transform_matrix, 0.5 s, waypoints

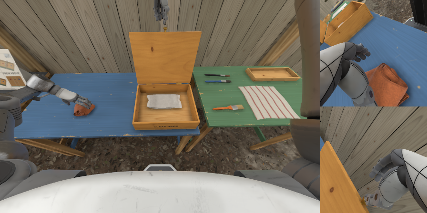R 829 -3 484, 9 0 -100, 85 52 7, 40, tips 14 23 134, 25 79 135, 6 78 135, -11 79 132. L 560 578 61, 0 0 -100, 10 99 0, 104, tips 7 28 125, 24 -129 123, 6 -130 124, -11 -130 120. Base. Head 0 55. Camera 129 3 685, 57 0 -82, 0 -100 0
right matrix: -0.516 0.852 0.086 0.829 0.855 0.518 -0.001 -0.003 -0.045 0.074 -0.996 0.484; gripper: 0.040; thumb: 0.014 0.023 0.134; index: 0.025 0.079 0.135; middle: 0.006 0.078 0.135; ring: -0.011 0.079 0.132
left matrix: -0.995 0.101 0.003 0.560 0.101 0.995 0.001 0.578 -0.003 0.001 -1.000 0.061; gripper: 0.104; thumb: 0.007 0.028 0.125; index: 0.024 -0.129 0.123; middle: 0.006 -0.130 0.124; ring: -0.011 -0.130 0.120
base: 0.000 0.000 0.000
head: 0.000 0.960

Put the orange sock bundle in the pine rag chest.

right matrix: -0.518 0.851 0.085 0.829 0.854 0.520 -0.001 -0.004 -0.045 0.072 -0.996 0.484; index: 0.025 0.079 0.136
left matrix: -0.995 0.100 0.004 0.561 0.100 0.995 -0.001 0.579 -0.004 -0.001 -1.000 0.011
